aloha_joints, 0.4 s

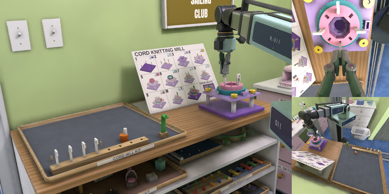R joints 77 101 53 53 0 -101 73, 175 -540 182, 0 0 -100, -50 87 0, 4. Torso joints 614. Base. Camera 471 619 421, 3 -96 -28, -100 -2 -5
[1.344, 1.759, 0.053, 0.053, 0.002, -1.762, 1.273, 0.04, 0.614, 0.000, 0.000, 0.000]

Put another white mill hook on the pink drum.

[1.343, 1.750, 0.053, 0.053, 0.001, -1.752, 1.273, 0.00, 0.614, 0.000, 0.000, 0.000]
